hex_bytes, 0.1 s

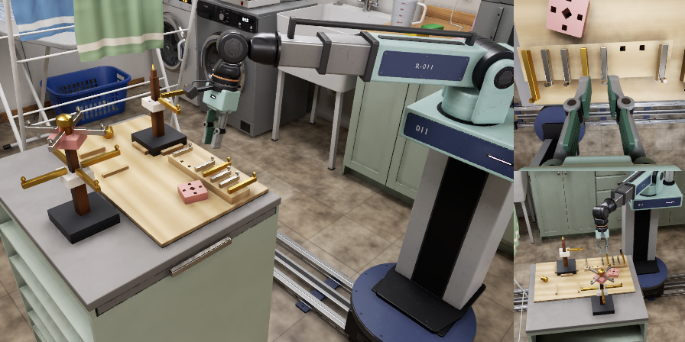R -87 527 972, -20 96 -19, -69 0 72, 20. Base. Camera 635, 2 53 85, 100 -4 0

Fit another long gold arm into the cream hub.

7E87E487F7FE7F5801CAF800800800
